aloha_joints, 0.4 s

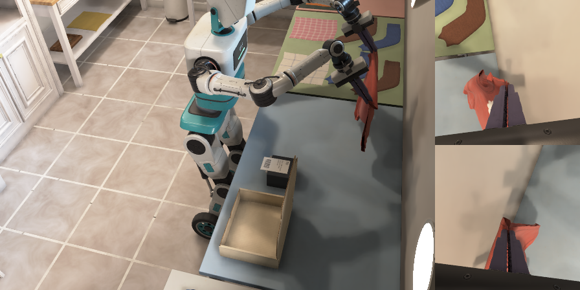R joints 102 24 -81 70 -110 81 122, 697 -149 365, 60 1 -80, -78 -22 -58, 4. L joints 107 33 -90 74 -103 77 -46, 689 211 366, 60 1 -80, 80 2 60, 4. Torso joints 375. Base. Camera 642 -1583 1452, -27 67 -69, 95 32 -7
[1.873, 0.573, -1.562, 1.296, -1.806, 1.336, -0.804, 0.03, 1.778, 0.419, -1.407, 1.216, -1.928, 1.411, 2.136, 0.03, 0.375, 0.000, 0.000, 0.000]

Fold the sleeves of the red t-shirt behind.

[1.862, 0.596, -1.569, 1.344, -1.820, 1.329, -0.777, 0.04, 1.764, 0.440, -1.411, 1.263, -1.935, 1.411, 2.163, 0.05, 0.375, 0.000, 0.000, 0.000]
